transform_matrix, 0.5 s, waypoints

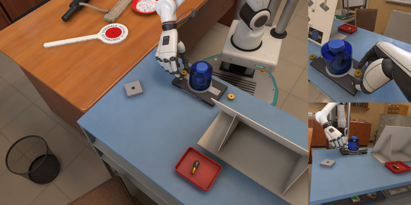R 501 -222 49, 5 47 -88, 100 -5 3, 25, tips 21 34 176, 21 100 178, 9 61 105, -14 57 94, -30 56 84. Base. Camera 1239 -5 926, -50 -26 -82, -39 92 -5
matrix: 0.036 0.998 0.050 0.501 0.883 -0.055 0.466 -0.222 0.468 0.027 -0.883 0.049; gripper: 0.025; thumb: 0.021 0.034 0.176; index: 0.021 0.100 0.178; middle: 0.009 0.061 0.105; ring: -0.014 0.057 0.094; little: -0.030 0.056 0.084
base: 0.000 0.000 0.000

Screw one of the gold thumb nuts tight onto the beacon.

matrix: -0.140 0.989 -0.046 0.502 0.870 0.145 0.471 -0.222 0.473 0.026 -0.881 0.049; gripper: 0.014; thumb: 0.021 0.043 0.177; index: 0.022 0.090 0.178; middle: 0.009 0.062 0.105; ring: -0.014 0.057 0.093
